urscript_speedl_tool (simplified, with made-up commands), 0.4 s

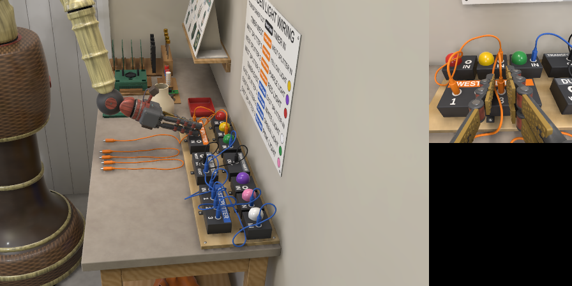R -32 754 1371, 93 35 15, 16 -1 -99, 19. Base. Camera 831, 2 51 86, 100 -5 0

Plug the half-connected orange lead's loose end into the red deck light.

speedl(in_tool([-0.005, 0.000, -0.052, 0.00, 0.00, 0.00]), a=5)
rq_move(219)
set_base([0.000, 0.000, 0.000])
